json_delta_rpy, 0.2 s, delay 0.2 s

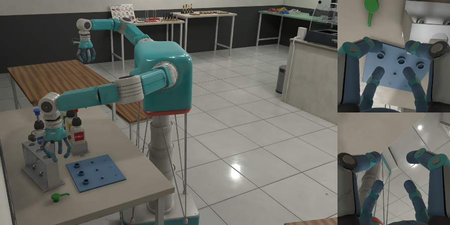R 399 -423 298, -1 0 -100, -93 -36 1, 49, tips 0 -31 123, 31 0 123, 0 31 123, -31 0 123. L 493 492 157, -1 1 -100, 99 -16 -1, 45, tips 0 29 123, 29 0 123, 0 -29 123, -29 0 123. Base. Camera 302 1678 825, -18 -90 -39, -98 19 2

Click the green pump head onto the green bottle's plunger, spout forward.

{"left": {"position": {"x": 4.4, "y": 24.4, "z": -32.4}, "rotation": {"roll": -0.2, "pitch": 0.2, "yaw": -5.0}, "grip": 0.36}}
